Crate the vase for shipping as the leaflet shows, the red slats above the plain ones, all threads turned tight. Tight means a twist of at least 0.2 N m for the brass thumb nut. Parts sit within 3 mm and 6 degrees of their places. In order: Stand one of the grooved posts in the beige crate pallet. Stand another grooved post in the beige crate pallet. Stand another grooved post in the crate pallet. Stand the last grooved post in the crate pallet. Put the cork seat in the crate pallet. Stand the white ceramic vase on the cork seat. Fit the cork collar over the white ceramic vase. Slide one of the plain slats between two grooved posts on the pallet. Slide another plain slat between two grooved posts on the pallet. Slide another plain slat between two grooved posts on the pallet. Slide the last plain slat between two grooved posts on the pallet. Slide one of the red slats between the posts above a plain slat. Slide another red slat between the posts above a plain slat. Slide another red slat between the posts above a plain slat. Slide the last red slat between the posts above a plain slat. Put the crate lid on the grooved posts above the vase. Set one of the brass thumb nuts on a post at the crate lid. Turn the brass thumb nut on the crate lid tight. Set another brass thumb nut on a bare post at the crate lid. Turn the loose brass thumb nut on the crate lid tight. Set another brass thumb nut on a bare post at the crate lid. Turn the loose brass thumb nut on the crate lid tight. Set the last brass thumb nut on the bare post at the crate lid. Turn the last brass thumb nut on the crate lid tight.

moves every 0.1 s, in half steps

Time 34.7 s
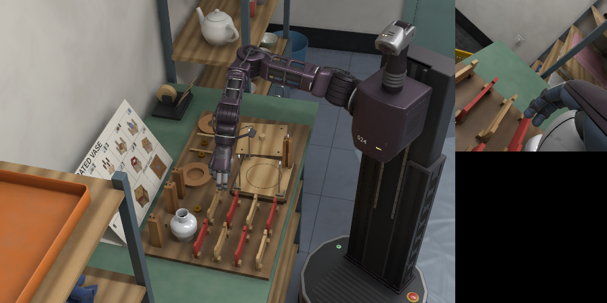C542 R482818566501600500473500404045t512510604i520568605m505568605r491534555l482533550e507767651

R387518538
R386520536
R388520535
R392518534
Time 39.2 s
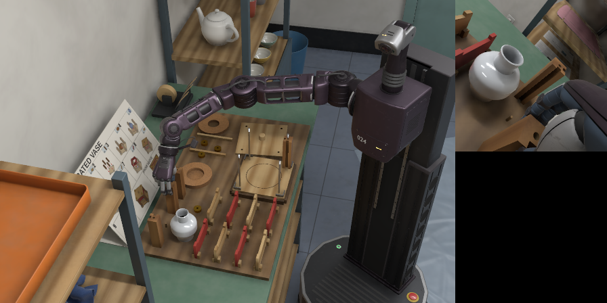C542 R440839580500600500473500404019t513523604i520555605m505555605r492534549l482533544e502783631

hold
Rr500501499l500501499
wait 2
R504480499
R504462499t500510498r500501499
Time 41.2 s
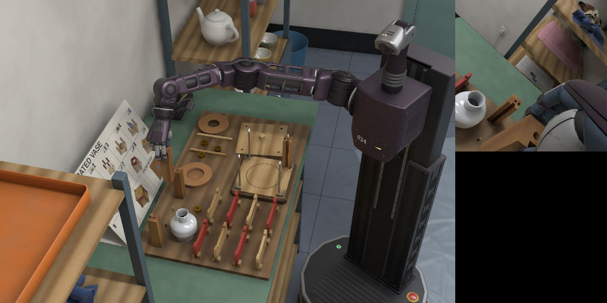C542 R440801580500600500473500404019t513523604i520555605m505555605r492536547l482535543e503765631

B500500493
B500500482
B500500469
R504496502 B500500457
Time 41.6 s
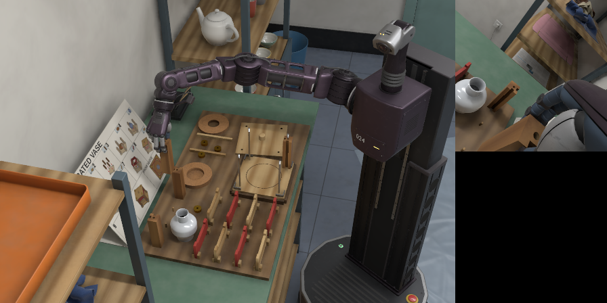C542 R438801592500600500466500406019t513523604i520555605m505555605r492536547l482535543e504765638

B500500447
B500500439
B501500433
B501500428
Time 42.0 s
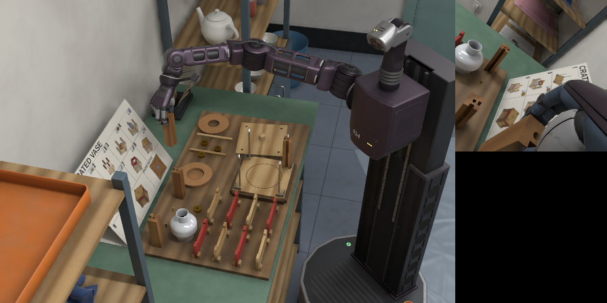C542 R439801627500600500449500414019t513523604i520555605m505555605r492536547l482535543e512765658

B500500424
B500500425
B500500429
B500500434
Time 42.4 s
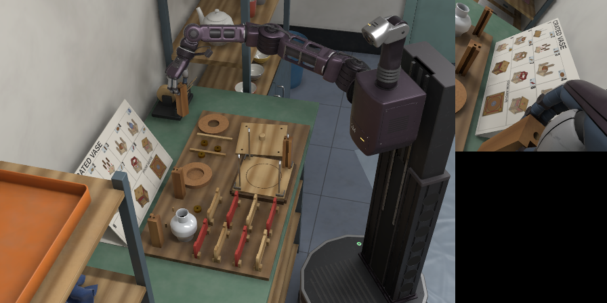C542 R448801667500600500431500428019t513523604i520555605m505555605r492536547l482535543e526765681

B500500440
B501500450
B501500459
B500500471
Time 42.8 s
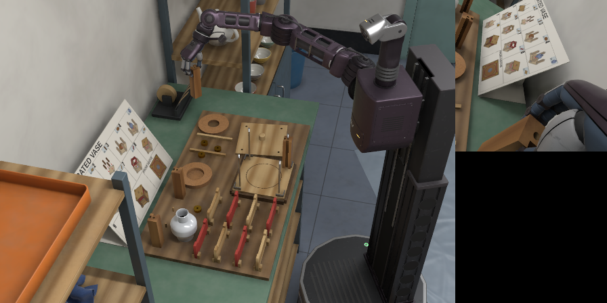C542 R458801692500600500421500439019t513523604i520555605m505555605r492536547l482535543e538765695

B500500484
hold
hold
hold
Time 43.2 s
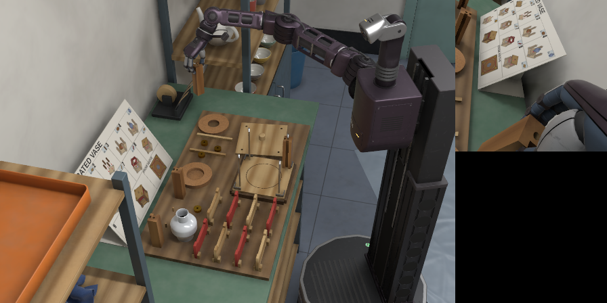C542 R459801694500600500420500440019t513523604i520555605m505555605r492536547l482535543e541765697

hold
hold
R511496480500506500500
R517492459500512500500
R529488433500518500500
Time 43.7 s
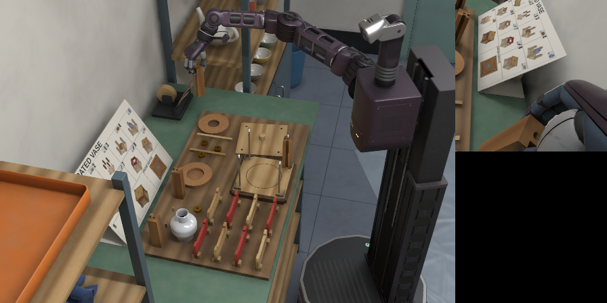C542 R460801690500600500418500443019t513523604i520555605m505555605r492536547l482535543e544764700

R536486416500522500500
R541486402500526500500
R542486397500528500500e524470510
R543486394500530500500
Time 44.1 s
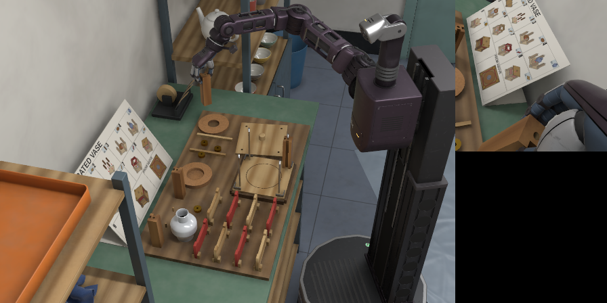C542 R468798672500600501409500459019t513523604i520555605m505555605r492536547l482535543e551759705

R543486391499530498500
R543486394497530500500
R541486395497530500500
R543486394499530498500e476452456
